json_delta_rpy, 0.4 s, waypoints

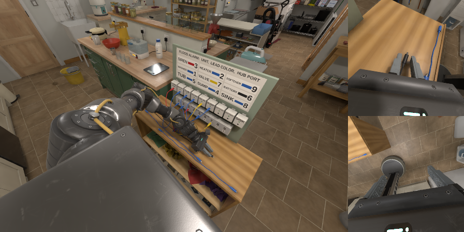R 391 -382 442, 0 0 -100, 0 -100 0, 110. L 509 193 30, 24 -73 -64, -95 -31 0, 23. Base. Head 48 47. Camera 103 59 745, 46 51 -73, 74 -67 0

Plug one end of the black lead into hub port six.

{"right": {"position": {"x": 0.3, "y": -0.1, "z": -0.1}}, "left": {"position": {"x": 1.7, "y": -5.5, "z": -14.5}, "rotation": {"roll": 0.1, "pitch": 0.0, "yaw": 0.1}, "grip": 0.19}, "base": {"forward": -0.1, "left": 0.0, "turn_left": 0.0}, "head": {"pan": -0.2, "tilt": 0.0}}
